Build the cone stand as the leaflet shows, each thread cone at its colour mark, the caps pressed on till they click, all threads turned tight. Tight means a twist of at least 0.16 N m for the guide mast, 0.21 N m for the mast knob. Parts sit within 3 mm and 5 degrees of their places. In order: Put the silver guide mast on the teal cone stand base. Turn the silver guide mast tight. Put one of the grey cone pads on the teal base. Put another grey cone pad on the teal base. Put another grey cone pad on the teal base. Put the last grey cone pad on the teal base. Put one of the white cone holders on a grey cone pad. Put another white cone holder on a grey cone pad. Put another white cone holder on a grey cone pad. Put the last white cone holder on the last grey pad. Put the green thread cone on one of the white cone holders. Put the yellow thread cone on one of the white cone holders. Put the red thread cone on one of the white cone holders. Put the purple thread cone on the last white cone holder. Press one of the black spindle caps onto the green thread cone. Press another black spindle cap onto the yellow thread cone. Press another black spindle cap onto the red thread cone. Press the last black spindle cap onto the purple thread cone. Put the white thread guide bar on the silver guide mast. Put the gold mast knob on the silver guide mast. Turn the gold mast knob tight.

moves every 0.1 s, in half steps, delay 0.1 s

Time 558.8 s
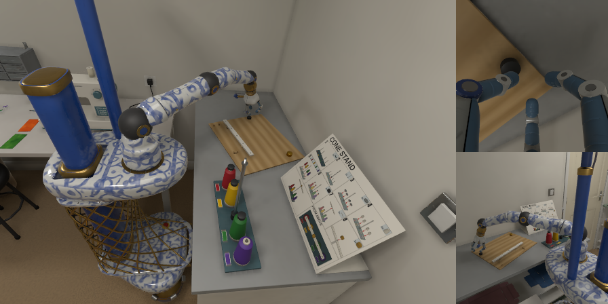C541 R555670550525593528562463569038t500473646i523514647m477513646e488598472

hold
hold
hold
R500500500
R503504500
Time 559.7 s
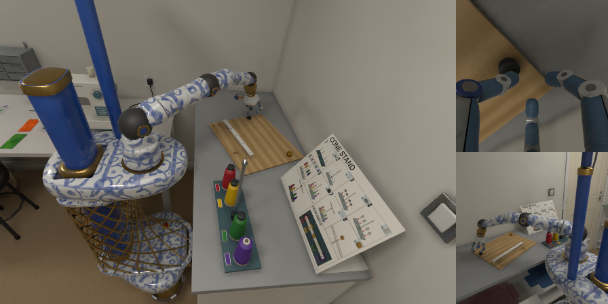C541 R556672551525593528562463569038t500473646i523514647m477513646e488600472

R500508500
R500510500
R501512499
R500500500t500498501
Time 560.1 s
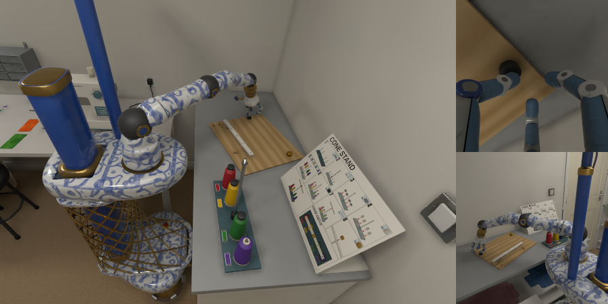C541 R555673550525593528562463569036t500475645i523514647m477513646e488601472

Rt500497502
Rt500497502
R500500500t500497502
hold
Rt500496501
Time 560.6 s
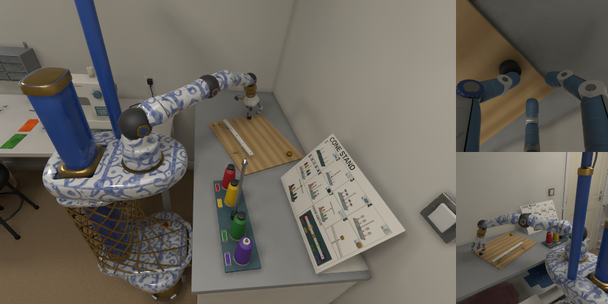C541 R556673551525593528562463569037t500474647i523514647m477513646e488600472

hold
R500504500t500496501
R499504499t500496501
R491504489t500495501
R483504481
R477504472t500494502
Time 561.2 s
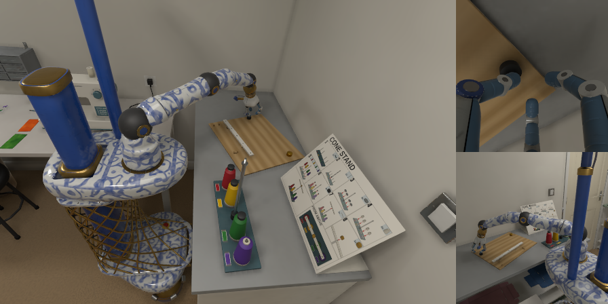C541 R554673549525593528562462569037t500475646i523514647m477513646e488594471

R475504471t500494502
R475504471
R475504471t500493502
R474504472
